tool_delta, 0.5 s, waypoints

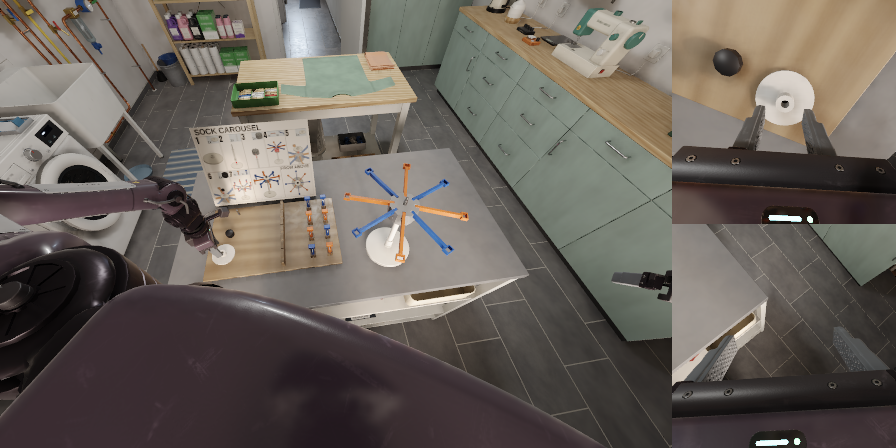R 572 386 109, 40 83 39, 86 -20 -47, 110. L -408 690 344, 0 100 -1, 49 0 -87, 42. Base. Head 22 57. Camera 1610, 0 84 54, 100 0 0

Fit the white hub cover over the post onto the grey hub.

R501500501 L501499533501500500474 B500500500 E501500
